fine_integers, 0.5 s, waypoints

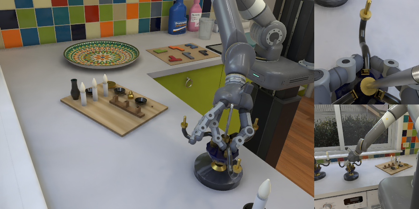R 544 387 139, 46 59 -67, 86 -47 18, 7, tips 0 -16 176, 30 94 176, 0 14 178, -30 94 177. Camera 1015 836 609, -40 -76 -50, -90 44 5
54416,38703,13890,-22216,-14338,-11188,660,0,-1612,17578,3034,9412,17579,0,1377,17799,-3034,9439,17653

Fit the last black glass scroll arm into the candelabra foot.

54382,38630,13773,-22217,-14332,-11185,1288,0,-2038,17590,3034,9402,17581,0,1763,17835,-3034,9432,17659
